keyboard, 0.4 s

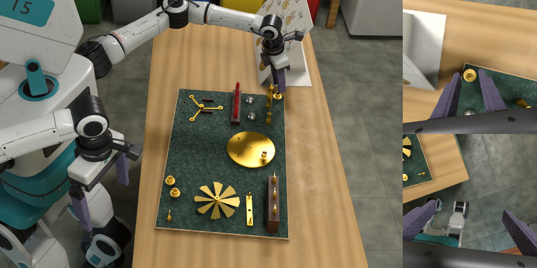R -187 940 696, 0 100 0, -47 0 -88, 128. L 297 1197 1392, 23 97 8, 30 0 -96, 34. Base. Camera 2137, 2 72 69, 100 -2 0

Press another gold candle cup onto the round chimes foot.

L> f19 w1
